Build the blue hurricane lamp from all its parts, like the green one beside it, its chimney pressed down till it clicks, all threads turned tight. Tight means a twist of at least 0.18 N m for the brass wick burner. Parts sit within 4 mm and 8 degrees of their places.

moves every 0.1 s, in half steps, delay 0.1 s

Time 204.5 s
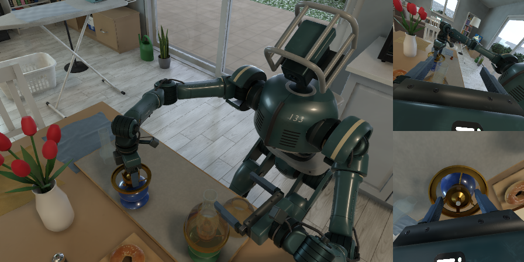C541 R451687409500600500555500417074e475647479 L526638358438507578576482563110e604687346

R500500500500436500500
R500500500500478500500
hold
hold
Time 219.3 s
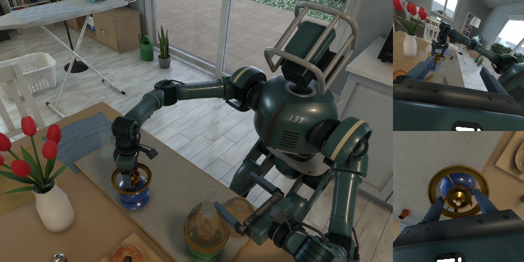C541 R451688408499600500497500400074e475648479 L526638358438507578576482563110e604687345

hold
hold
R500500500500500500460
R500500500500500500460
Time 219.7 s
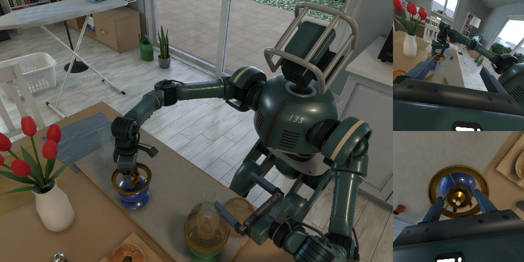C541 R451688408500600500501500400074e475648478 L526638358438507578576482563110e604687345

R500500500500502500460
R500500500500502500460
R501500499500500500490
R501500499500500500490
R501500499500506500490
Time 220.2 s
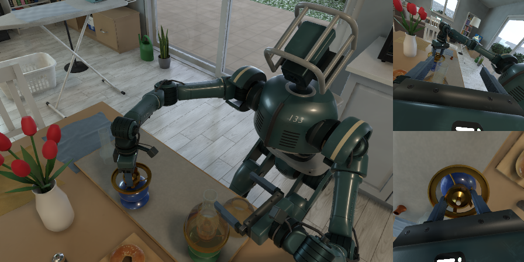C541 R451688408500600500501500400057e475648478 L526638358438507578576482563110e604687345

R501500499499542501500
R501500499499580501500
R501500499497598500500
R501500499497602500500
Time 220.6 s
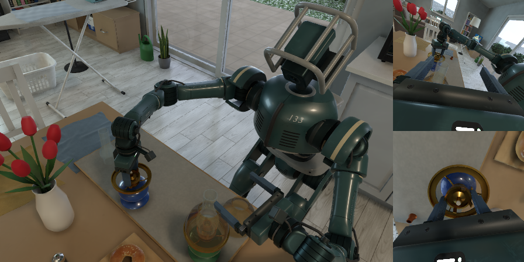C541 R451688408500600501470501404057e475648478 L526638358438507578576482563110e604687345

R501500499497602500500
R501500499497602500500
R501500499497602500500
R501500499496602502500
